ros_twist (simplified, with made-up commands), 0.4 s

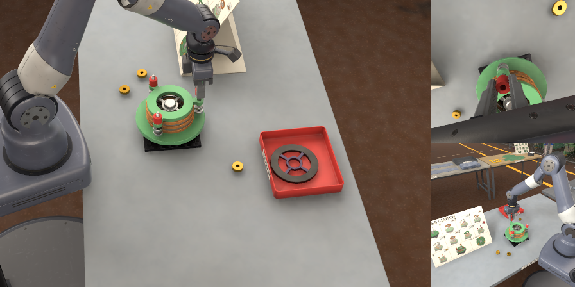R 492 7 944, 1 -1 -100, -30 -95 0, 21. Base. Camera -95 -1137 2277, 31 56 -77, 90 -44 5

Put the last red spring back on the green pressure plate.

twist: {linear: {x: 0.000, y: -0.001, z: -0.024}, angular: {x: 0.00, y: 0.00, z: 0.00}}
gripper: {position: 0.000}
cmd_vel: {linear: {x: 0.000, y: 0.000}, angular: {z: 0.000}}
